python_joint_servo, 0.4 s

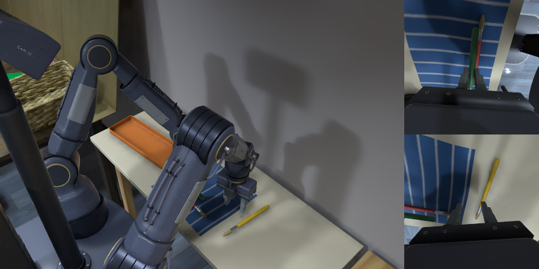R joints -23 39 -13 104 -17 43 9, 449 -119 67, 0 0 -100, 28 -96 0, 45. L joints -23 39 2 112 -30 42 -41, 393 57 66, 0 0 -100, -100 0 0, 13. Torso joints 453. Base. Camera -105 -652 1011, 48 59 -65, 77 -64 -2
right.servo_j([-0.407, 0.684, -0.227, 1.824, -0.293, 0.749, 0.163])
right.gripper.move(0.045)
left.servo_j([-0.405, 0.674, 0.031, 1.952, -0.516, 0.741, -0.719])
left.gripper.move(0.013)
torso.move(0.453)
base.move(0.000, 0.000, 0.000)

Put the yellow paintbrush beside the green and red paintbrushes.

right.servo_j([-0.370, 0.682, -0.318, 1.776, -0.217, 0.760, 0.343])
left.servo_j([-0.442, 0.816, 0.013, 1.886, -0.540, 0.670, -0.657])
left.gripper.move(0.010)
